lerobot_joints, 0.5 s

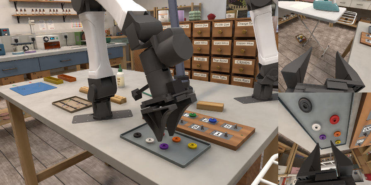R joints 30 -5 130 32 90 1, 310 -155 37, 35 20 -91, -48 88 0, 36. L joints -67 -15 153 47 24 73, 273 360 114, 82 -39 -41, -50 -85 -19, 75. Camera 783 -287 290, -95 15 -29, 17 98 -5
{"right_j1.pos": 30.0, "right_j2.pos": -5.5, "right_j3.pos": 130.0, "right_j4.pos": 31.6, "right_j5.pos": 90.3, "right_j6.pos": 1.3, "right_grip.pos": 48, "left_j1.pos": -66.9, "left_j2.pos": -14.8, "left_j3.pos": 152.8, "left_j4.pos": 47.0, "left_j5.pos": 24.3, "left_j6.pos": 72.6, "left_grip.pos": 100}

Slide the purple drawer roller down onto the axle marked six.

{"right_j1.pos": 29.6, "right_j2.pos": -2.7, "right_j3.pos": 131.5, "right_j4.pos": 28.2, "right_j5.pos": 90.8, "right_j6.pos": 1.4, "right_grip.pos": 48, "left_j1.pos": -66.9, "left_j2.pos": -14.8, "left_j3.pos": 152.8, "left_j4.pos": 47.0, "left_j5.pos": 24.3, "left_j6.pos": 72.6, "left_grip.pos": 100}
